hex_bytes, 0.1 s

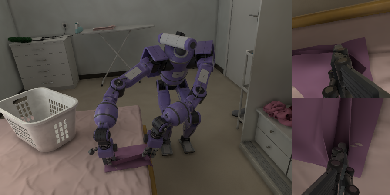R -276 890 1008, -2 96 27, 9 27 -96, 0. L -47 887 1051, -31 94 14, 9 17 -98, 0. Camera 1375, -3 43 90, 100 7 0

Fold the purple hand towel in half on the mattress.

7FC8017FF80A8067FCBBF8088008088007F87FBBBF
